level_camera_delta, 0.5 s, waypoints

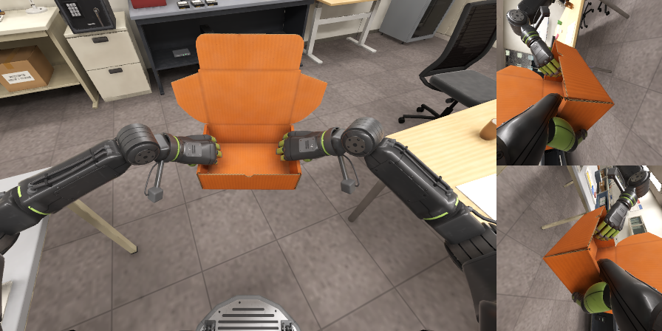R 130 459 415, 1 83 56, -100 1 1, 3, tips 15 42 124, 19 60 124, 4 61 123, -13 60 121, -27 61 109. L -122 459 401, -5 82 56, -100 -1 -9, 3, tips 15 -37 123, 21 -54 125, 4 -56 124, -12 -58 120, -27 -63 109. Base. Head 0 50. Camera 1363, 0 77 64, 100 0 0

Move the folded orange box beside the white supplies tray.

R499499500500500500497t502533481i501480491m500494497r501493497l500500500 L499500500500500500497t504466482i498523488m500508496r500503499l500500500 B634528618 E501500
